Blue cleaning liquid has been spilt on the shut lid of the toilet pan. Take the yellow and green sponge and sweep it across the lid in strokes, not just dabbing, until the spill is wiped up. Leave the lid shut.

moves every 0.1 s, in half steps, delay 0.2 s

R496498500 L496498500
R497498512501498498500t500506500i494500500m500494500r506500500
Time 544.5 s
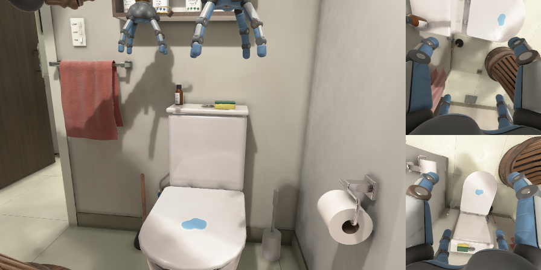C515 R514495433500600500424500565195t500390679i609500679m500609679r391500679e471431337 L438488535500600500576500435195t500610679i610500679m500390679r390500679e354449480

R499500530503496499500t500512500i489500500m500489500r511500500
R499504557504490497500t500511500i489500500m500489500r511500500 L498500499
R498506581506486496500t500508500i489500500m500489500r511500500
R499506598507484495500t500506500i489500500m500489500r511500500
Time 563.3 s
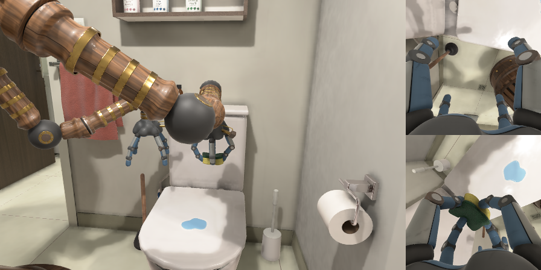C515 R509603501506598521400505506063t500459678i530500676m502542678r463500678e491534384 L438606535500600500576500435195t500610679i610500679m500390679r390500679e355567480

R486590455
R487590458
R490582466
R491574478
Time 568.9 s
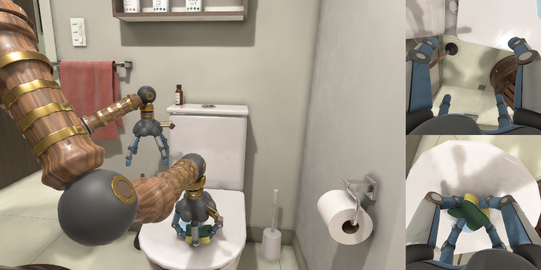C515 R492646450506598521400505506062t500459678i530500676m502541678r463499678e461556337 L438606535500600500576500435195t500610679i610500679m500390679r390500679e355566480

R445500576e492530567
R472500580e501524576
R491500578
R500500573
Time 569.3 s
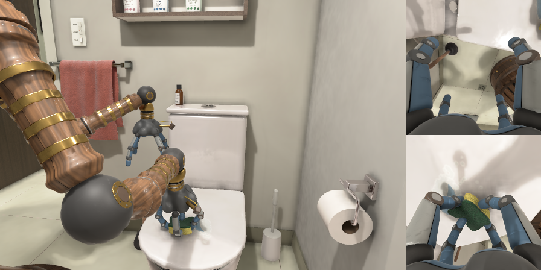C515 R480646467506598521400505506062t500459678i530500676m502541678r463500678e458562349 L438606535500600500576500435195t500610679i610500679m500390679r390500679e355567481

R501498567
R502486556
R500476547
R501472545
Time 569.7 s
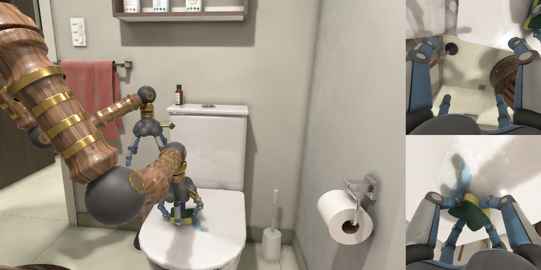C515 R480644481505598520400504506062t500459678i530500676m502541678r463500678e460563363 L438606535500600500576500435195t500610679i610500679m500390679r390500679e355567480

R501476547
R501496538
R501514525
R500522509
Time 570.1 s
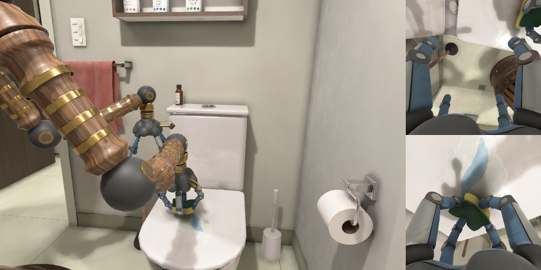C515 R480642490505598520400504506062t500460678i530500676m502541678r463500678e463561372 L438606535500600500576500435195t500610679i610500679m500390679r390500679e355567480

R504522497
R526514475
R548504452
R555500433
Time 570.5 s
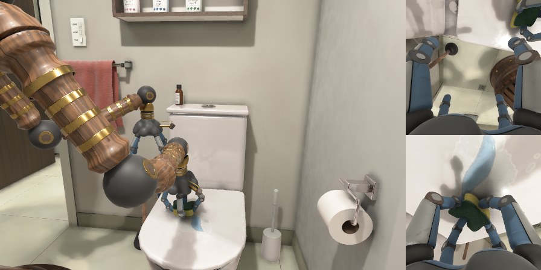C515 R483646489506598521400505506062t500460678i530500676m502541678r463501678e463562372 L438606535500600500576500435195t500610679i610500679m500390679r390500679e355567480

R543500421
R520500417
R504500418
R495500422
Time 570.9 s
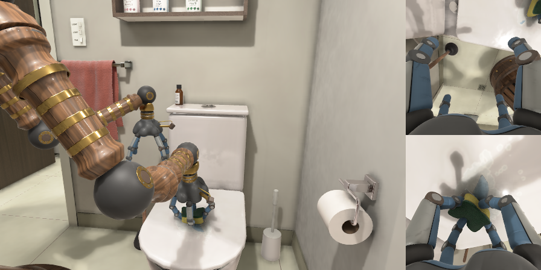C515 R492646473506597522400505506062t500460678i530500676m502541678r463501678e462561358 L438606535500600500576500435195t500610679i610500679m500390679r390500679e355567480

R495498429
R495488442
R495478451e492492463
R496474454
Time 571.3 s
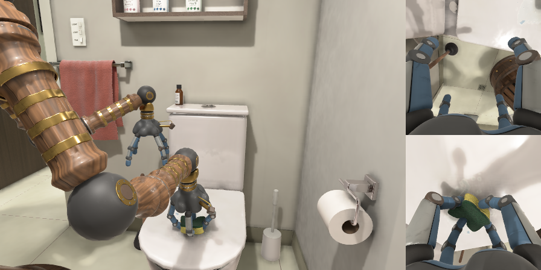C515 R491645458506597522400505506062t500460678i530500676m502541678r463500678e459560344 L438606535500600500576500435195t500610679i610500679m500390679r390500679e355567480

R496478454
R496494462
R497514474
R497524488
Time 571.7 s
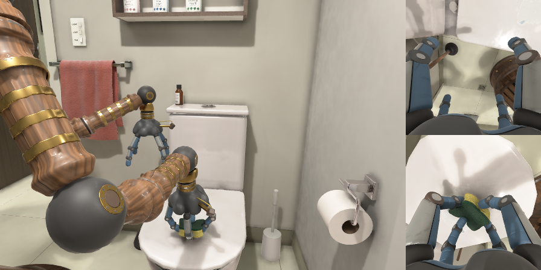C515 R491641449506598521400505506062t500460678i530500676m502541678r463500678e457557335 L438606535500600500576500435195t500610679i610500679m500390679r390500679e355566480

R498524499
R505512522
R512504544
R515502570e516516572
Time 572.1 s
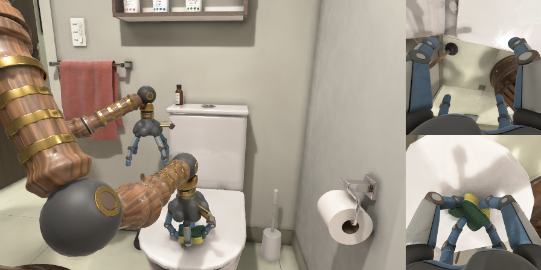C515 R492646450506598521400505506062t500460678i530500676m502541678r463500678e457558336 L438606535500600500576500435195t500610679i610500679m500390679r390500679e355566480

R514500589
R508500597
R505500596
R503500590
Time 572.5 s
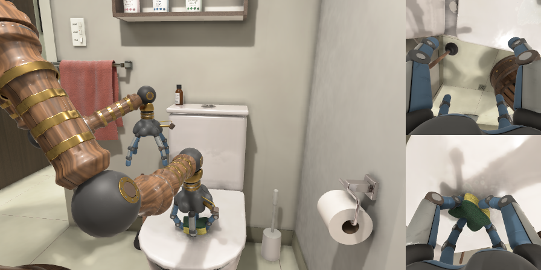C515 R494646467505598520400504506062t500460678i530500676m502541678r463500678e462560354 L438606535500600500576500435195t500610679i610500679m500390679r390500679e355566480

R503498581
R501498563
R500498542
R501498521
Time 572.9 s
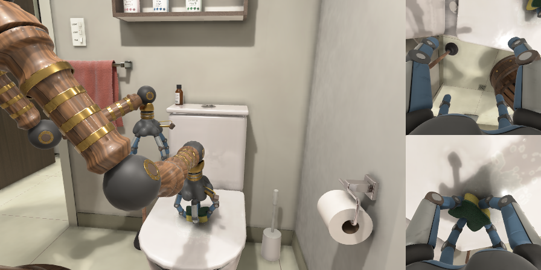C515 R495646485505598520400504506062t500460678i530500676m502541678r463500678e466559370 L438606535500600500576500435195t500610679i610500679m500390679r390500679e355567480

hold
hold
hold
hold
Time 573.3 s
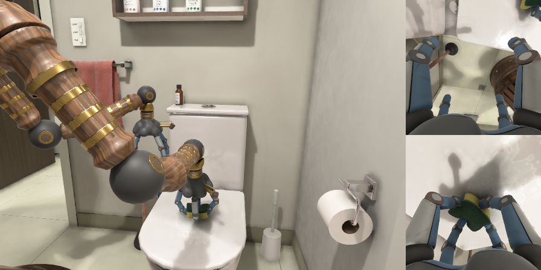C515 R495646487506598521400505506062t500460678i530500676m502541678r463500678e467559372 L438606535500600500576500435195t500610679i610500679m500390679r390500679e355567480

hold
hold
R498500499
Rt500502499i502500500m498495498r503500498
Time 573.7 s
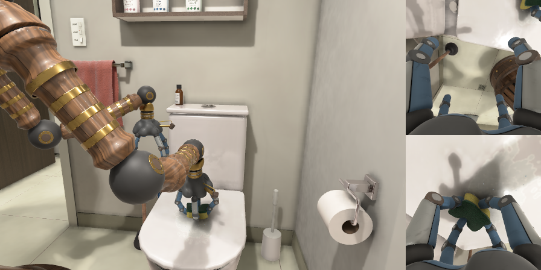C515 R495646487506598521400505506062t500460678i530500676m502541678r463500678e467559372 L438606535500600500576500435195t500610679i610500679m500390679r390500679e355566480

R500498500t500488501i520500503m498510501r487500501
Rt500475501i535500503m498524501r472500501
Rt500476500i534500502m498524500r471500501
Rt500481499i528500501m498521499r476500499
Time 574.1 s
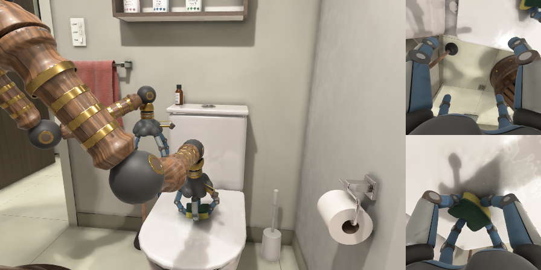C515 R495646487506598521400505506098t500440679i549500677m501558679r444500679e467559372 L438606535500600500576500435195t500610679i610500679m500390679r390500679e355566480

Rt500492500i524500501m500509500r489500500
Rt500499500i523500501m500502500r498500500
Ri522500501
Ri521500501
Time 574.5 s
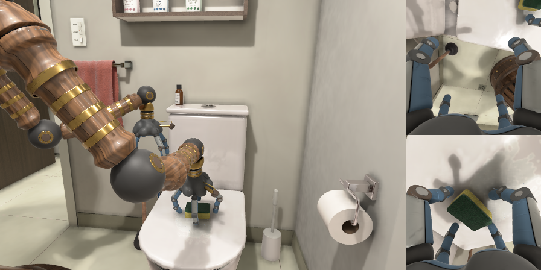C515 R495645487506598520400505506122t500429679i564500677m500571679r429500679e467558373 L438606535500600500576500435195t500610679i610500679m500390679r390500679e355566480

Ri520500502
R498504495i519500502
Ri518500502
hold
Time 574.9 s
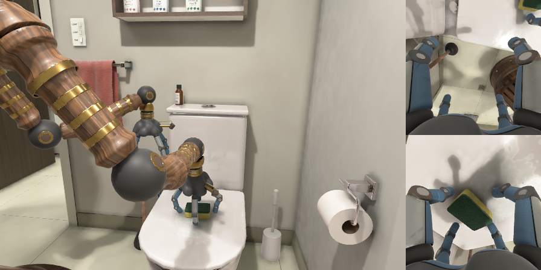C515 R495645487506598519400505506121t500430679i571500678m500570679r430500679e468558373 L438606535500600500576500435195t500610679i610500679m500390679r390500679e355566480

R499506497
hold
R497506496i512500501
Ri510500502
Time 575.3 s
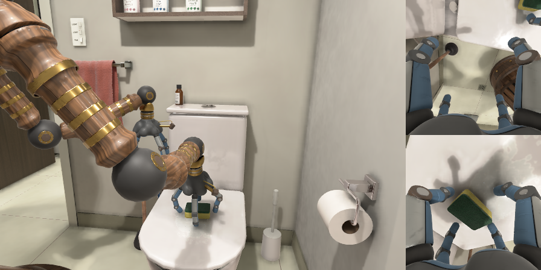C515 R495644487506598519400505506121t500430679i575500678m500570679r430500679e468558373 L438606535500600500576500435195t500610679i610500679m500390679r390500679e355566480

Ri508500502
R498494499i506500501
R498476499t500498500i508500501m500502500r498500500
R497450492t500492500i508500499m500508500r492500500
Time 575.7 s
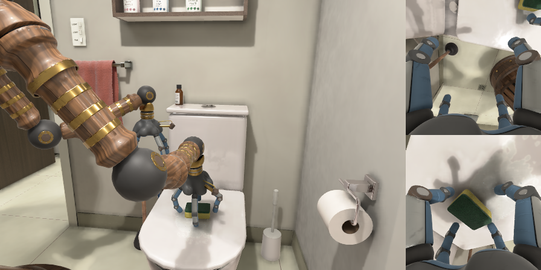C515 R495643487506598519400505506121t500430679i580500680m500570679r430500679e468558373 L438606535500600500576500435195t500610679i610500679m500390679r390500679e355566480

R495424482t500489500i503500499m500511500r489500500
R492414467i499500499
R486416451
R483418438
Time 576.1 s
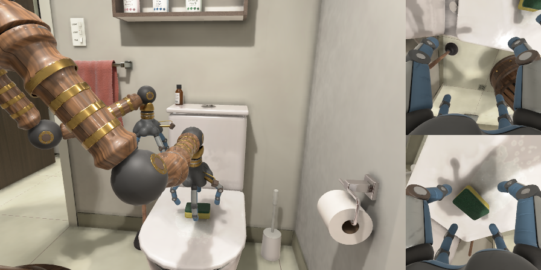C515 R494627481506598521400505506142t500419679i583500679m500580679r420500679e469557366 L438606535500600500576500435195t500610679i610500679m500390679r390500679e355567480

R484420432i499500500
R486422433
R486428438
R486442451
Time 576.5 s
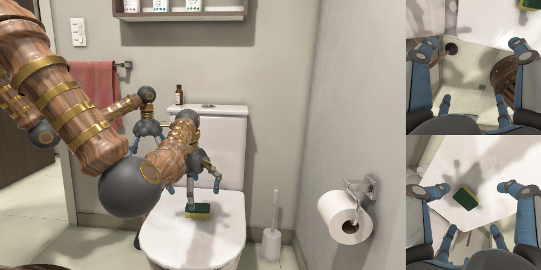C515 R492612469507597522400505506143t500419679i583500679m500581679r419500679e468555352 L438606535500600500576500435195t500610679i610500679m500390679r390500679e355566480

R491460464
R494478479
R496490494
hold
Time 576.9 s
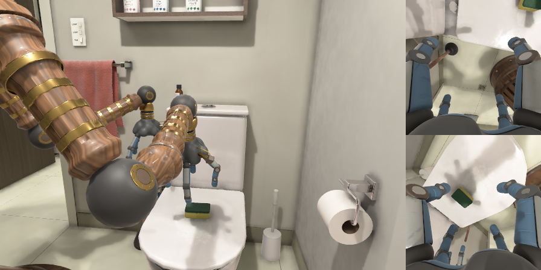C515 R490603461506597521400505506143t500419679i582500679m500581679r419500679e468553345 L438606535500600500576500435195t500610679i610500679m500390679r390500679e355566480

hold
hold
hold
hold
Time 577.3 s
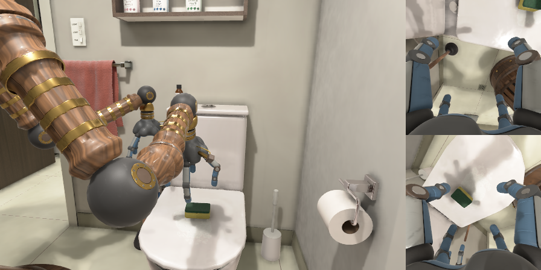C515 R490603461506598521400505506143t500419679i582500679m500581679r419500679e468553345 L438606535500600500576500435195t500610679i610500679m500390679r390500679e355566480

hold
hold
hold
hold
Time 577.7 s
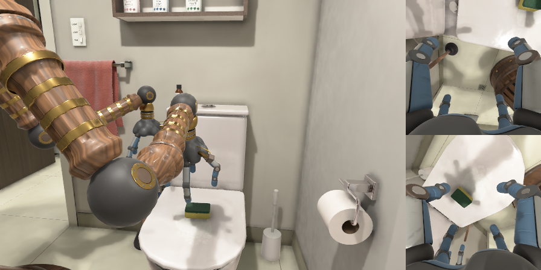C515 R490603461506598521400505506143t500419679i582500679m500581679r419500679e468553345 L438606535500600500576500435195t500610679i610500679m500390679r390500679e355566480

hold
hold
hold
hold
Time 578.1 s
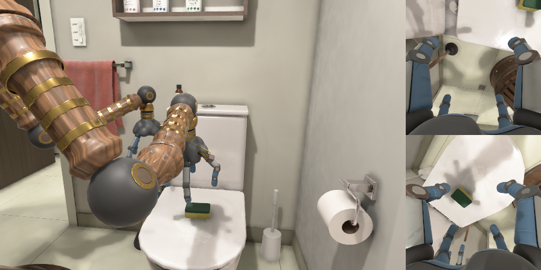C515 R490603461506598521400505506143t500419679i582500679m500581679r419500679e468553345 L438606535500600500576500435195t500610679i610500679m500390679r390500679e355566480

hold
hold
hold
hold
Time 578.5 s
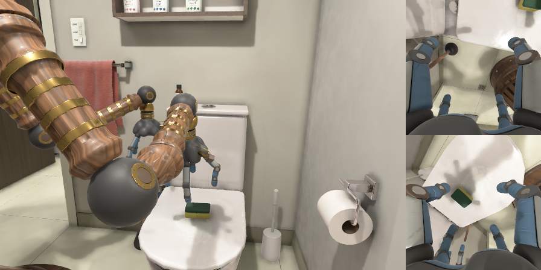C515 R490603461506598521400505506143t500419679i582500679m500581679r419500679e468553345 L438606535500600500576500435195t500610679i610500679m500390679r390500679e355566480

done
